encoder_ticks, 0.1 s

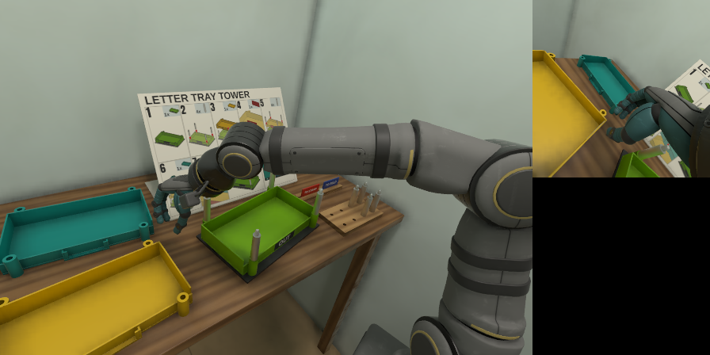R joints 48 13 74 99 -26 37 34, 522 166 111, 5 18 -98, 99 8 7, 25, tips 13 20 104, 20 58 105, 6 58 105. Torso joints 326. Camera 172 360 450, 52 -68 -51, -75 -66 12
2595,2199,2889,3173,1754,2468,2436,25,13,20,104,20,58,105,6,58,105,326

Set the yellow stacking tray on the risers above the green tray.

2424,2297,2792,3077,1678,2542,2531,25,13,20,104,20,58,105,5,58,105,326
